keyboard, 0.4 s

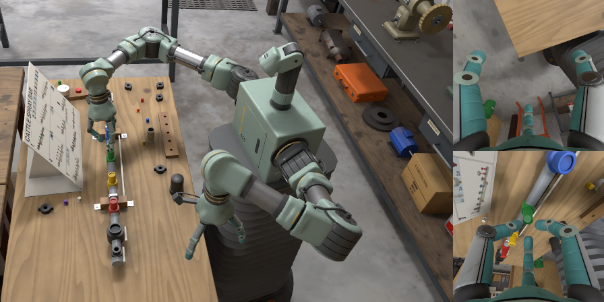R -278 1126 1146, 15 97 -17, 98 -12 18, 27, tips 0 -22 147, 19 11 146, -19 11 146. L 80 940 649, 0 100 0, -39 0 92, 142, tips 0 82 147, 71 -41 147, -71 -41 147. Base. Camera 2154, 9 70 71, 99 -13 0

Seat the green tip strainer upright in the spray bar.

R> a1 f6 w2 k7 q1 l6
